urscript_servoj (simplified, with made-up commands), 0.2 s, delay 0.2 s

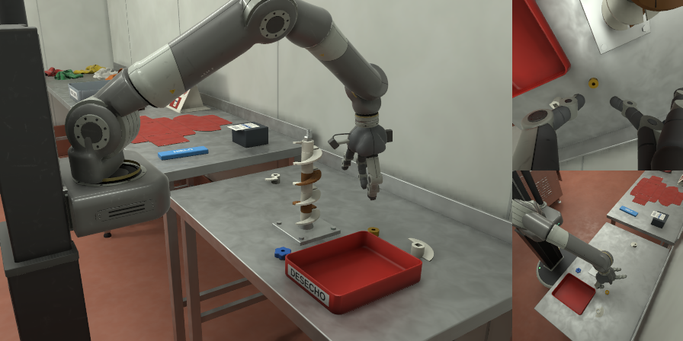R joints 34 52 42 85 -57 60 -62, 713 -79 145, 11 1 -99, 43 90 5, 44, tips 0 -35 176, 30 125 157, 0 32 178, -30 125 157. Torso joints 741. Camera -141 -956 610, 47 82 -33, 86 -50 -1
servoj([0.6013, 0.9045, 0.7309, 1.4872, -0.9866, 1.0531, -1.0828])
rq_move(181)
set_thumb([0.000, -0.035, 0.176])
set_index([0.030, 0.125, 0.157])
set_middle([0.000, 0.032, 0.178])
set_ring([-0.030, 0.125, 0.157])
set_torso([0.741])

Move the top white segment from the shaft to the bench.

servoj([0.6235, 0.6324, 0.7689, 1.7075, -0.9616, 0.9593, -0.8180])
set_middle([0.000, 0.033, 0.178])
set_ring([-0.030, 0.124, 0.157])
